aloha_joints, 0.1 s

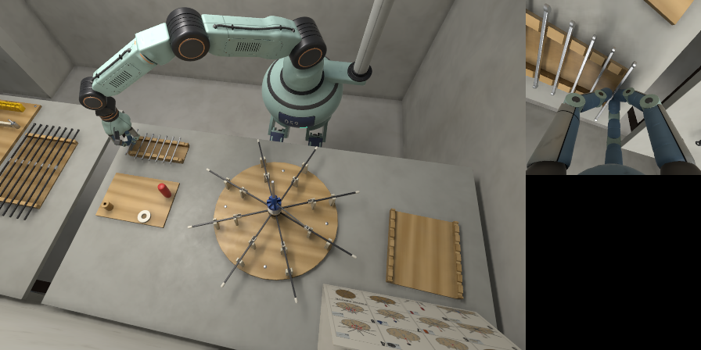R joints 63 58 56 10 62 23, 277 -596 45, -1 -1 -100, 0 -100 1, 2, tips 0 -10 146, 6 5 145, -6 5 145. Torso joints 203. Base. Camera 793 63 929, -46 -14 -88, -20 98 -5
[1.091, 1.005, 0.972, 0.170, 1.079, 0.405, 0.01, 0.000, -0.010, 0.146, 0.006, 0.005, 0.145, -0.006, 0.005, 0.145, 0.203, 0.000, 0.000, 0.000]

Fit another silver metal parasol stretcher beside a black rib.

[1.078, 0.914, 1.068, 0.162, 1.063, 0.371, 0.00, 0.000, -0.002, 0.142, 0.000, 0.000, 0.141, 0.001, -0.001, 0.140, 0.203, 0.000, 0.000, 0.000]
